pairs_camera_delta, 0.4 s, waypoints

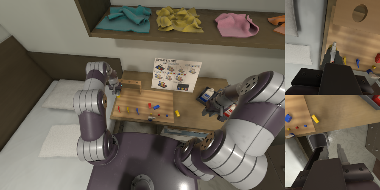R 401 116 674, 0 55 83, 99 9 -6, 31. L -216 -17 946, 0 55 83, 100 8 -5, 16. Base. Camera 909, 0 -55 -84

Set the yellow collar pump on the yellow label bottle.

R: position x=+0 y=+0 z=+0 | L: position x=+44 y=-22 z=-26 rotation rx=-0.2 ry=-24.1 rz=-37.0 grip=-16 | base forward=+0 left=+0 turn_left=+0.0
